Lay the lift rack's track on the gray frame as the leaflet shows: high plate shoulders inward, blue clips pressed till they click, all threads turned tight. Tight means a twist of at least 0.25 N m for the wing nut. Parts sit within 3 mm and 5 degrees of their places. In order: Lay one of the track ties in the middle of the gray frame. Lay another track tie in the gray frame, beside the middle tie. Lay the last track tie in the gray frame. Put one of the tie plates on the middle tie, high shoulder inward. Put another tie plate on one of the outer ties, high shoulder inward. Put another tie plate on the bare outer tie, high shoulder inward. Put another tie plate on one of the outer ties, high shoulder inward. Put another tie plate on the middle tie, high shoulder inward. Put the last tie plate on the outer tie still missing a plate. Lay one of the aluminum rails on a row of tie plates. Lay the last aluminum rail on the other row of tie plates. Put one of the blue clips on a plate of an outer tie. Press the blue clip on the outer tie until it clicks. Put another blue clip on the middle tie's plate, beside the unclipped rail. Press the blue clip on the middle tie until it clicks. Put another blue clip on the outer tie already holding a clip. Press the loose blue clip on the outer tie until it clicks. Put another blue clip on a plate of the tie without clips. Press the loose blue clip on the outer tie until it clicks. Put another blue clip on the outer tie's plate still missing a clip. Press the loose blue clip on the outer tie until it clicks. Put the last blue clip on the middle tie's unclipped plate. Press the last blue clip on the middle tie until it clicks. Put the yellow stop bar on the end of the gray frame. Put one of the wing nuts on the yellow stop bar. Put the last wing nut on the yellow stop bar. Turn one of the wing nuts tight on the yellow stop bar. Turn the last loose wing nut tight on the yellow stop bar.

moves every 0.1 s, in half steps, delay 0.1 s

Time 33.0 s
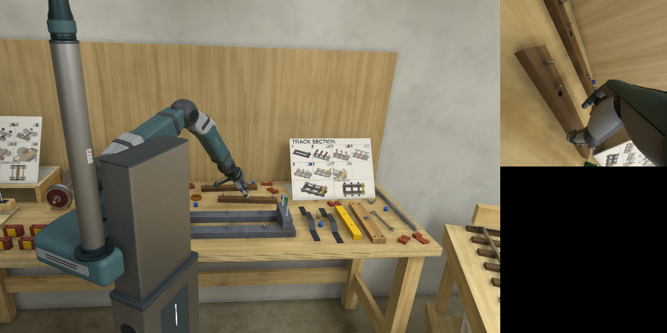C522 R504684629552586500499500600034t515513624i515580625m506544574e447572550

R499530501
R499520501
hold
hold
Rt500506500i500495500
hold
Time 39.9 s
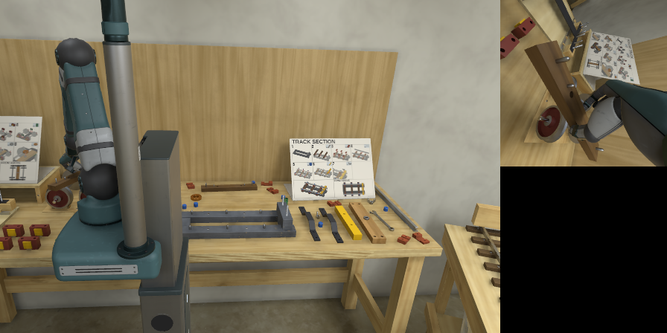C522 R338643580519585548407500536019t515524624i516571625m506545563e385524505

B468500500
B462500500
B456500500
B450500500
B445500500
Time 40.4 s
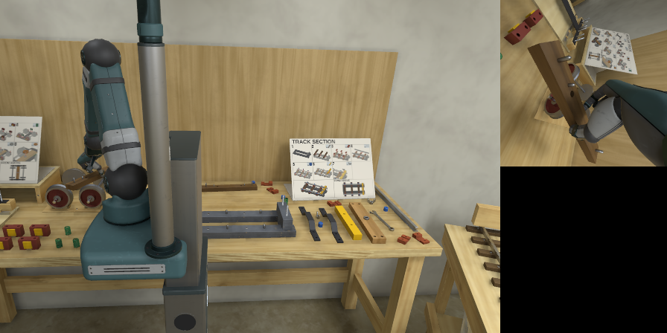C522 R356643581519585548407500536019t516523624i515571625m506545563e403524506

B441500500
B437500500
B433500500
B430500500
B428500500
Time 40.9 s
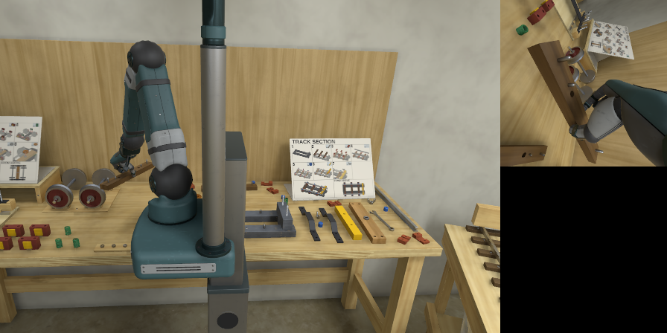C522 R388643584519585548407500536019t516523624i515571625m506545563e434524509

B427500500
B425500500
B424500500
B425500500
B426500500
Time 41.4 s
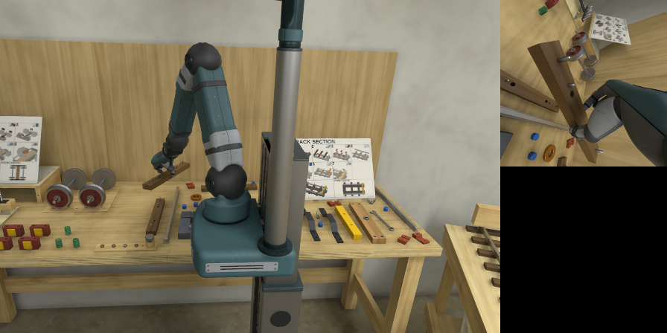C522 R427643587519585548407500536019t516523624i515571625m506545563e473524512

B427500500
B428500500
B431500500
B434500500
B438500500
